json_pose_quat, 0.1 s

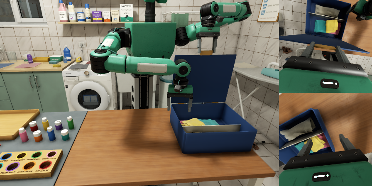R 595 -42 999, 1 3 -100, -47 -88 -3, 89. L 460 183 1253, 21 -6 -98, -26 -97 0, 70. Base. Camera 1227 -450 1391, -88 28 -39, 30 95 0
{"right": {"position": [0.595, -0.042, 0.999], "rotation": [0.015, -0.970, 0.243, 0.000], "gripper": 0.089}, "left": {"position": [0.460, 0.183, 1.253], "rotation": [0.015, 0.986, -0.130, 0.106], "gripper": 0.070}, "base": [0.000, 0.000, 0.000]}

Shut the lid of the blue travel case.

{"right": {"position": [0.593, -0.079, 0.998], "rotation": [0.005, -0.960, 0.281, 0.002]}, "left": {"position": [0.473, 0.179, 1.253], "rotation": [0.017, 0.985, -0.130, 0.111], "gripper": 0.065}}
